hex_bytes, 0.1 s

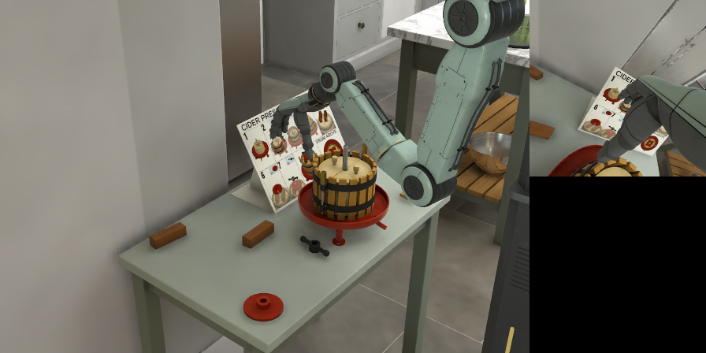R 59 849 1678, -6 100 3, -64 -7 76, 115, tips 20 -12 148, 27 124 149, 5 124 150, -16 124 145. Base. Camera 1072, -1 49 87, 100 2 0

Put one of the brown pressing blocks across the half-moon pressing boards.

8877EC87380D7DE950000800800800800800800800800800800800800800800800
